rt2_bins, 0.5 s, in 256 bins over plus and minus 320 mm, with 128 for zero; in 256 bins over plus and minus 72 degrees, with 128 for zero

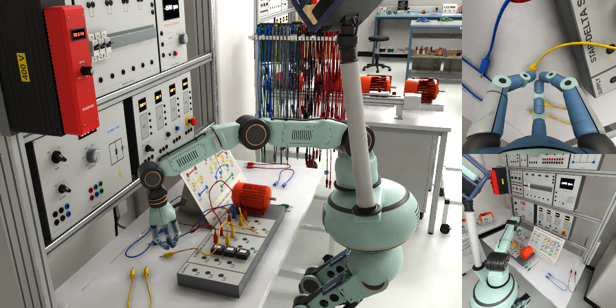R 485 416 60, -14 -6 -99, -50 87 2, 6, tips 0 -14 146, 7 4 147, -9 5 148. Base. Camera -184 1589 881, 33 -87 -36, -94 -34 -3

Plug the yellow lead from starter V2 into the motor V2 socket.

0 128 128 128 128 128 128 227 128 122 128 128 128 128 129 128 128 128 128 128
